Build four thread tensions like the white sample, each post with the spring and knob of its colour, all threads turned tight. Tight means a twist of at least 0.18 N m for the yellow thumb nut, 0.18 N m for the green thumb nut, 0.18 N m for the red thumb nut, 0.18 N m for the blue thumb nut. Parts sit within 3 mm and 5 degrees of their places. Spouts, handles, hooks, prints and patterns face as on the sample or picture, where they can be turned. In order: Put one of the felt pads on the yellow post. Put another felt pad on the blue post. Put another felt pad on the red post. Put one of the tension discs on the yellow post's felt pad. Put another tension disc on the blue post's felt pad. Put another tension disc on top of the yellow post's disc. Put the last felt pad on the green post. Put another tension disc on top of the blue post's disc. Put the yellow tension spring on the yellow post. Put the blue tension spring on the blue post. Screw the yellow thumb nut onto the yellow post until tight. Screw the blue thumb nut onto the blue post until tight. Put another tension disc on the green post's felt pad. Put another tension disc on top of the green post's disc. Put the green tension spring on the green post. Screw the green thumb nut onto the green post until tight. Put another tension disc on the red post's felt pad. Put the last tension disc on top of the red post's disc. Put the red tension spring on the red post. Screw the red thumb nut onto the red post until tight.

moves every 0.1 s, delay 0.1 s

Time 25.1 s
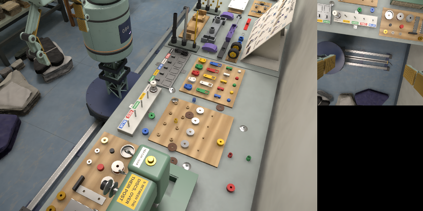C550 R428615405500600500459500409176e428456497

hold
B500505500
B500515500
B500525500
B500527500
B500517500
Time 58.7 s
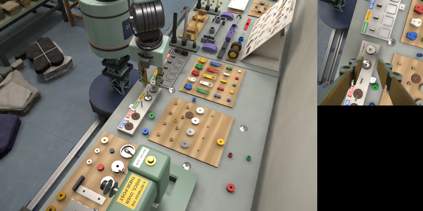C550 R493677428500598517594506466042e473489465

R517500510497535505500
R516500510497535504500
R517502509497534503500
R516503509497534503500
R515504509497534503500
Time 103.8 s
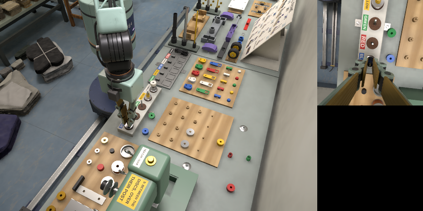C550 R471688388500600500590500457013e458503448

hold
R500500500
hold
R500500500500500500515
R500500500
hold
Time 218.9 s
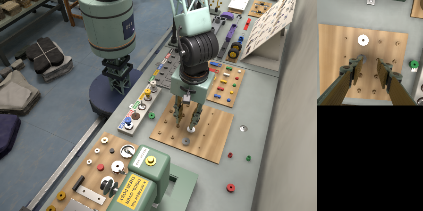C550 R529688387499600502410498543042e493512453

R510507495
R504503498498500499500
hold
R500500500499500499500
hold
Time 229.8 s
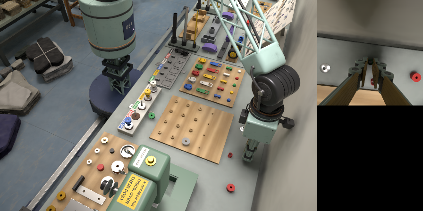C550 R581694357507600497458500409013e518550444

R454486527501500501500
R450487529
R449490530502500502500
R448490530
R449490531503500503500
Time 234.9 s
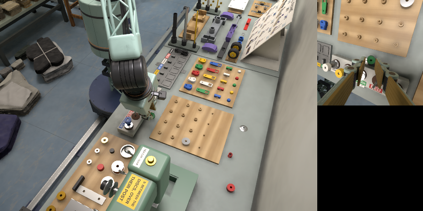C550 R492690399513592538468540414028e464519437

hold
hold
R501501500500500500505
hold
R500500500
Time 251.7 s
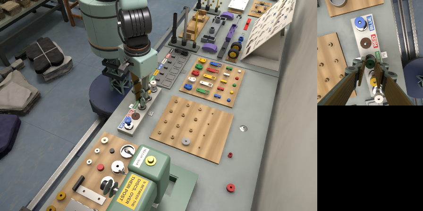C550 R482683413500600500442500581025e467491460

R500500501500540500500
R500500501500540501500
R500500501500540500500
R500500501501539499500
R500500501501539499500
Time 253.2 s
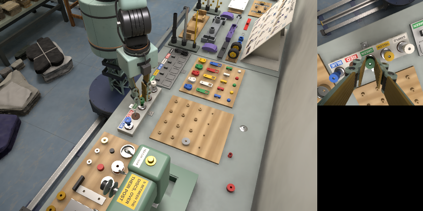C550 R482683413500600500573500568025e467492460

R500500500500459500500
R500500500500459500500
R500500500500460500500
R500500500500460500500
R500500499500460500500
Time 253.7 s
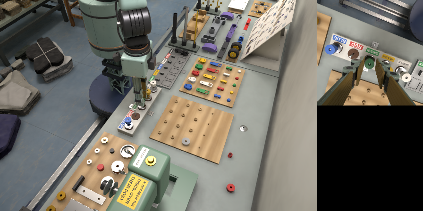C550 R482683413500600500505500600032e467491460

R500500499500460500500
R500500500500461500500
R500500500500461500500
R500500500500460500500
R500500500500460500500
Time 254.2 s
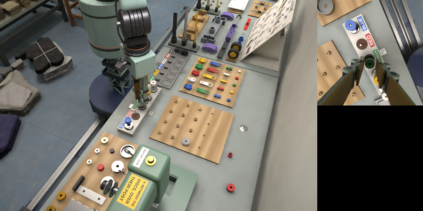C550 R482683413500600500435500576032e467492460

R500500500500460500500
R500500500500460500500
R500500500500460500500
R500500500500460500500
R500500500500461500500
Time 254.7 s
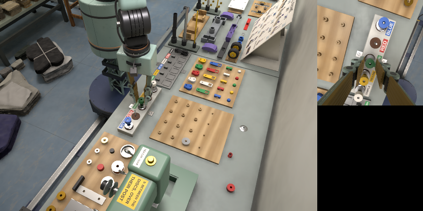C550 R482683413500600500401500517032e467492460

R500500500500460500500
R500500500500460500500
R500500500500460500500
R500500500500461500500
R500500500500461500500
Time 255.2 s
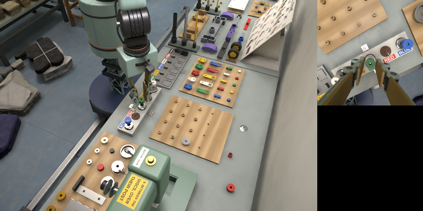C550 R482683413500600500417500444032e467492460

R500500500500460500500
R500500500500460500500
R500500500499460500500
R500500500499460500500
R500500501500460500500
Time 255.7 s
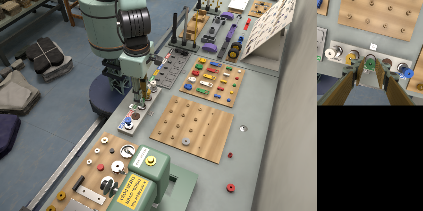C550 R482684413500600500478500403032e467492460

R500500500500460500500
R500500500500461500500
R500500500500461500500
R500500500500460500500
R500500500500460500500
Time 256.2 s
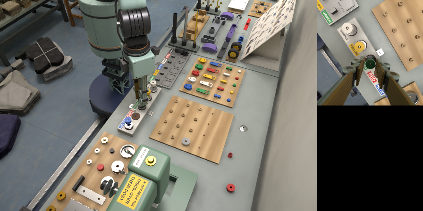C550 R482683413500600500551500414032e467492460

R500500500500461500500
R500500500500460500500
R500500500500460500500
R500500500500460500500
R500500500500467500500
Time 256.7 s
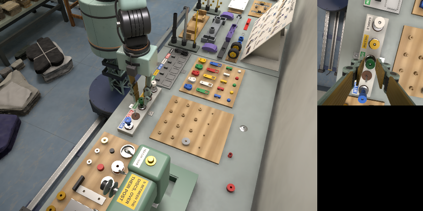C550 R482683413500600500596500473032e467492460

R500500500500482500500
hold
hold
R500500500500518500488
R500500500500534500500
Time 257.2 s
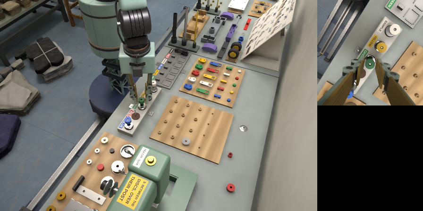C550 R482683413500600500600500504032e467492460

R500500500500540500500
R500500500500540500500
R500500500500540500500
R499500500500540500500
R499500500500540500500
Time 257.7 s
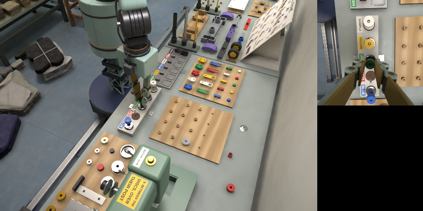C550 R482684413500600500578500438025e467492460

R499500501500540500500
R499500501500540500500
R499500501500540500500
R499500501500540501500
R499500501501540501500
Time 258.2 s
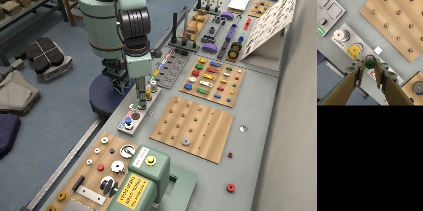C550 R483684413501600500514500401025e467492460

R499500501501540500500
R499500501500540500500
R499500501500540500500
R499500501500539500500
R499500501501540500500
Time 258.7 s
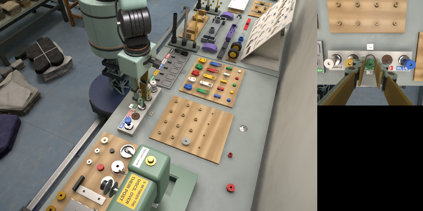C550 R482684413500600499436500423025e467492460

R500500502501540500500
R500500501501540500500
R500500502500540500500
R500500501500540500500
R500500501500540500500
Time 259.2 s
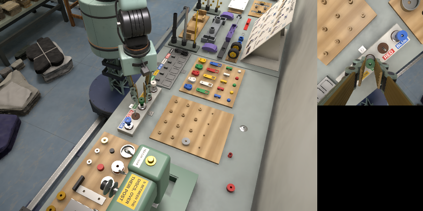C550 R482684413500600500402500481024e467492460

R500500501501540499500
R500500501501539499500
R500501501500539500500
R500501501500540500500
R500501501500540500500
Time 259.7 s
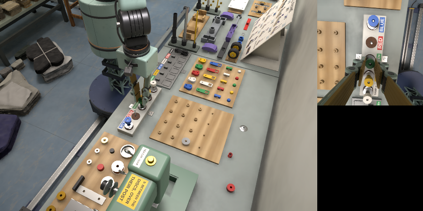C550 R482684413500600500416500554024e467492460

R500501501501540499500
R500501501500540500500
R500501501500540500500
R500501501500540499500
R500501501500539499500
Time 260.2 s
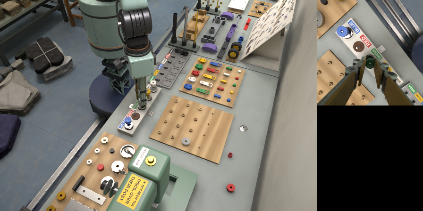C550 R482684413500600500476500597024e468492460

R500501501501540500500
R500501501501540501500
R500501501500540500500
R500501501500540499500
R500501501500539499500
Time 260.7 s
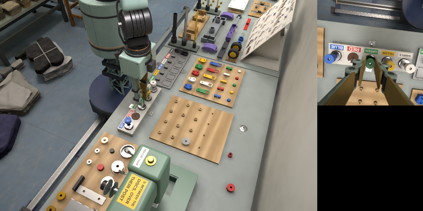C550 R482684413500600500550500587024e468492460

R500501501501533500500
R500501501501518500500
hold
R500501501500500500500
hold
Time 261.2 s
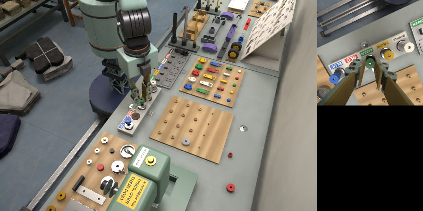C550 R482684413500600500583500555024e467492460

hold
R500500500500500500500
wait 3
R500500500500484500510
R500500501500469500508
R500500501500464500500
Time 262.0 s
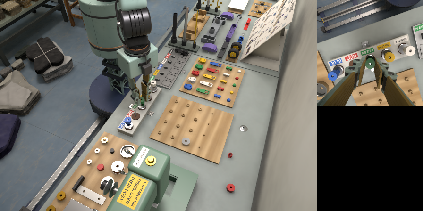C550 R482684413500600500573500568028e467492460

R500500501500462500500
R500500500500461500500
R500500500500460500500
R500500500500460500500
R500500500500460500500
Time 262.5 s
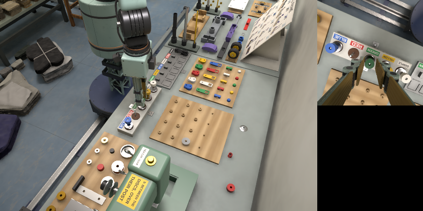C550 R482684413500600500509500600032e467492460

R500500500500460500500
R500500500500460500500
R500500500500461500500
R500500499500461501500
R500501500500460501500
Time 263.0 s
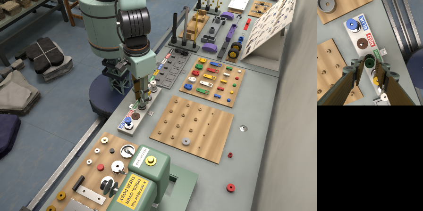C550 R482684413500600500438500579032e467492460

R500501500500460500500
R500500500500460500500
R500499500500461500500
R500500500500461500500
R499500500500460500500
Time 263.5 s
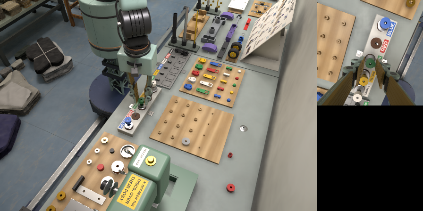C550 R482684413500600500401500515032e467492460

R500500500500460500500
R500500500500461500500
R500500500500460500500
R500500500500460500500
R500500500500460500500
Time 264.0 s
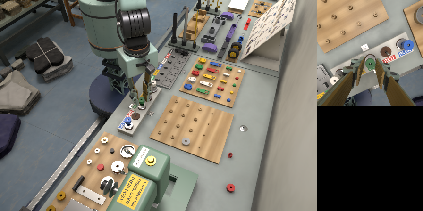C550 R482684413500600500423500436032e467492460

R500500500500460500500
R500500500500460500500
R500500500500461500500
R500500500500461500500
R500500500500460500500
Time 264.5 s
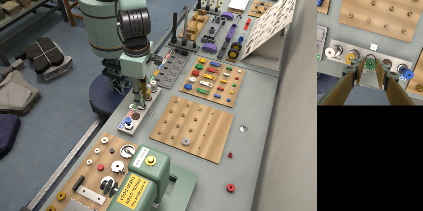C550 R482684413500600500488500401032e467492460

R500500500500460500500
R500500500499460500500
R500500500499460500500
R500500501500460500500
R500500500500461500500
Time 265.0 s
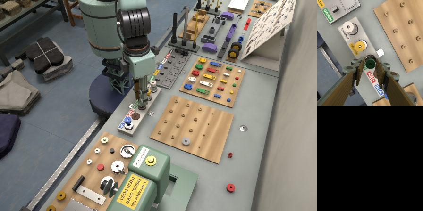C550 R482684413500600500554500416032e467492460

R500500500500461500500
R500500500500460500500
R500500500500460500500
R500500500500461500500
R500500500500463500500
